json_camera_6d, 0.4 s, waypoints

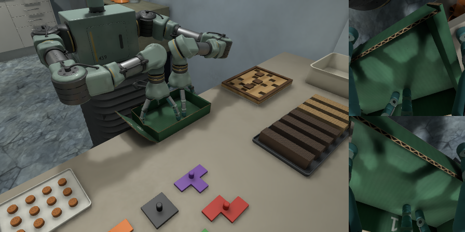R -62 -8 879, 2 82 57, 76 -39 53, 142, tips 0 -83 146, 72 42 146, -71 41 147. L 23 -59 934, 1 79 62, 76 -40 51, 142, tips 0 83 147, 71 -41 147, -71 -41 146. Base. Camera 1364, -1 -79 -61
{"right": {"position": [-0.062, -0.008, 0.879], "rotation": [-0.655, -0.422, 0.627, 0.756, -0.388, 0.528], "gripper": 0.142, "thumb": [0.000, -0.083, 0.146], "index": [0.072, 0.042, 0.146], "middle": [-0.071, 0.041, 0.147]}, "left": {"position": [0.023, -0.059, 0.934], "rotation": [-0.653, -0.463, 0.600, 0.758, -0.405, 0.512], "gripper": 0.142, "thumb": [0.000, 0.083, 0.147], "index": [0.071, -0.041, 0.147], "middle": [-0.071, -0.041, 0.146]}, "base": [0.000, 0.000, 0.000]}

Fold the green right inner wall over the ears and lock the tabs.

{"right": {"position": [-0.068, -0.026, 0.871], "rotation": [-0.654, -0.460, 0.600, 0.756, -0.406, 0.513], "gripper": 0.124, "thumb": [0.000, -0.069, 0.151], "index": [0.070, 0.041, 0.148], "middle": [-0.054, 0.031, 0.153]}, "left": {"position": [0.022, -0.042, 0.948], "rotation": [-0.653, -0.466, 0.597, 0.757, -0.416, 0.503], "gripper": 0.138, "thumb": [0.000, 0.082, 0.147], "index": [0.071, -0.041, 0.147], "middle": [-0.071, -0.041, 0.146]}, "base": [0.000, 0.001, 0.000]}
